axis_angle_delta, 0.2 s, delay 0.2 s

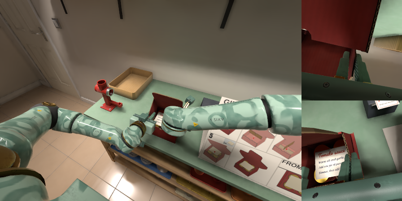R 508 62 142, 66 0 -75, -1 -100 -1, 2. L 509 204 111, 96 -2 -30, 1 100 -1, 13. Base. Head 25 43. Camera 142 35 580, 67 31 -68, 43 -90 0

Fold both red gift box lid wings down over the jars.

right position: 0.0 0.1 0.0; rotation: 0.43 -0.90 0.01 0.5; gripper: 3.8
left position: 0.0 0.0 0.0; rotation: 0.45 0.89 0.12 0.1; gripper: 0.0
base: 0.0 0.0 0.0
